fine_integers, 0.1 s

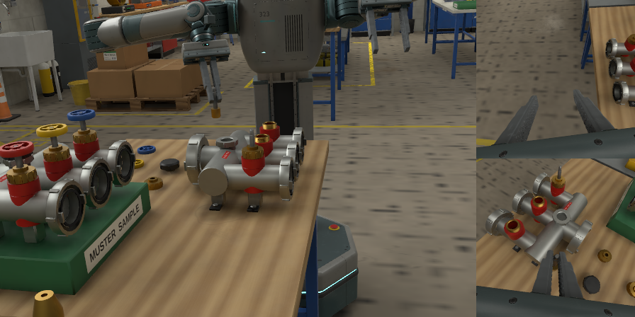R 591 -196 201, 56 18 -81, 31 -95 0, 11. L 584 277 311, 61 2 -79, 3 -100 0, 70. Base. Camera 1989 -26 513, -94 -8 -33, -6 100 -6
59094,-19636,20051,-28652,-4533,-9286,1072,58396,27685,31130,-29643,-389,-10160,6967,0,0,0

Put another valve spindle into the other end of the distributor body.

61343,-13044,21268,-28162,-5593,-9307,44,58425,27706,31209,-29658,-387,-10163,6967,-2,5,1
